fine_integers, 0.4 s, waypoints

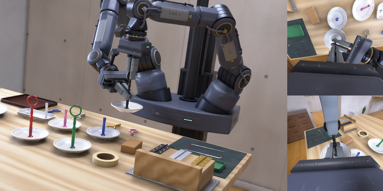R 537 -74 936, 47 80 -38, 86 -50 1, 9. L 534 -74 1005, 0 -1 -100, -35 -93 1, 4. Camera 1753 424 1223, -92 -34 -21, -36 92 12
53658,-7371,93584,-19307,-11183,-13049,948,53420,-7426,100458,30832,-5653,-37,391

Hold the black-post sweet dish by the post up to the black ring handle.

53627,-7386,93525,-19316,-11164,-13082,13,53475,-7373,100588,30914,-5514,107,4391
